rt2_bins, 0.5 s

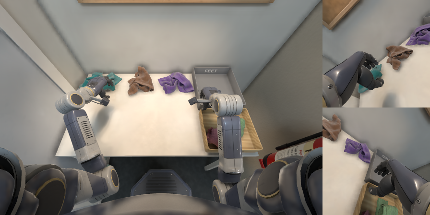R 468 -208 969, 14 -1 -99, 99 -9 14, 51, tips 15 14 125, 21 80 126, 4 80 125, -12 80 121, -27 82 109. L 533 268 981, 37 -7 -93, -91 16 -38, 50, tips 15 -14 124, 21 -79 126, 4 -80 125, -13 -80 122, -28 -82 109. Base. Head 0 58. Camera 102 0 1508, 53 0 -85, 0 -100 0

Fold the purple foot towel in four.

0 175 169 119 129 122 144 122 128 128 127 128 127 128 128 129 128 128 128 128 128 128 128 137 97 118 130 133 111 122 128 128 128 128 128 128 128 128 128 128 128 128 128 128 128 128 128 128 128 128
